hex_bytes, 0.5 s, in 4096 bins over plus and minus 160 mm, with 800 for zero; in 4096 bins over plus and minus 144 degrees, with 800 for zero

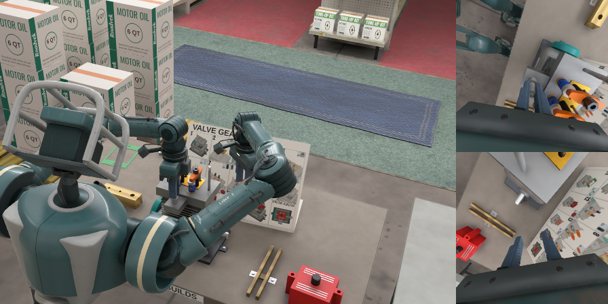R 92 944 1311, 0 100 0, -48 0 88, 38. L -111 918 1212, 0 100 0, 24 0 97, 10. Base. Camera 1165, 3 54 84, 100 -5 0

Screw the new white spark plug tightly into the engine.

800800800800800800A71800800800800800803C3A800800800
